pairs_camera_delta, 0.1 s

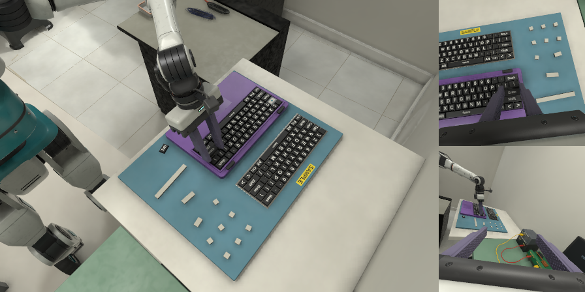R -414 255 372, 94 -18 30, 35 61 -71, 128. L -17 10 750, 25 65 71, -65 66 -38, 40. Base. Camera 1559, -2 -51 -86

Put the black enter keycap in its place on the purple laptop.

R: position x=+0 y=+0 z=+0 | L: position x=+1 y=+1 z=+1 rotation rx=-0.2 ry=+0.0 rz=-0.2 grip=-2 | base forward=+0 left=+0 turn_left=+0.0
